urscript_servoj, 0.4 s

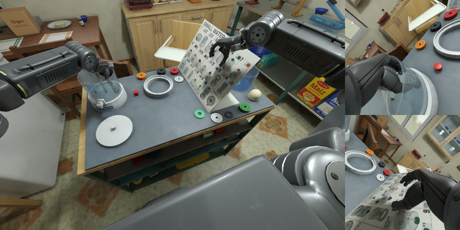R joints 97 84 -88 105 80 -52 18, 539 -402 225, 18 4 -98, 98 12 18, 52, tips 13 8 105, 20 73 106, 5 73 105, -9 34 56, -18 33 50. L joints 95 18 -105 62 81 -48 37, 694 59 134, -1 -2 -100, -96 27 0, 32, tips 13 -15 105, 19 -59 106, 5 -61 105, -9 -35 47, -18 -35 43. Torso joints 692. Base. Head -22 54. Camera 123 -28 533, 55 -22 -81, -37 -93 0
servoj([1.6919, 1.4603, -1.5427, 1.8351, 1.4013, -0.9039, 0.3192]) # right
rq_move(91) # right
set_thumb([0.013, 0.008, 0.105]) # right
set_index([0.020, 0.073, 0.106]) # right
set_middle([0.005, 0.073, 0.105]) # right
set_ring([-0.009, 0.034, 0.056]) # right
set_little([-0.018, 0.033, 0.050]) # right
servoj([1.6629, 0.3064, -1.8291, 1.0769, 1.4051, -0.8441, 0.6417]) # left
rq_move(154) # left
set_thumb([0.013, -0.015, 0.105]) # left
set_index([0.019, -0.059, 0.106]) # left
set_middle([0.005, -0.061, 0.105]) # left
set_ring([-0.009, -0.035, 0.047]) # left
set_little([-0.018, -0.035, 0.043]) # left
set_torso([0.692])
set_base([0.000, 0.000, 0.0000])
set_head([-0.3789, 0.9374])

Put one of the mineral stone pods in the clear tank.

servoj([1.8652, 1.0373, -1.5366, 1.1885, 1.3560, -1.2335, 0.3807]) # right
rq_move(98) # right
set_thumb([0.013, 0.008, 0.104]) # right
set_index([0.020, 0.071, 0.106]) # right
set_middle([0.005, 0.071, 0.105]) # right
set_little([-0.017, 0.033, 0.050]) # right
servoj([1.8377, 0.5110, -1.8081, 1.3568, 1.4319, -0.9361, 0.6662]) # left
rq_move(142) # left
set_index([0.020, -0.064, 0.106]) # left
set_middle([0.006, -0.063, 0.105]) # left
set_ring([-0.009, -0.034, 0.055]) # left
set_little([-0.017, -0.033, 0.049]) # left
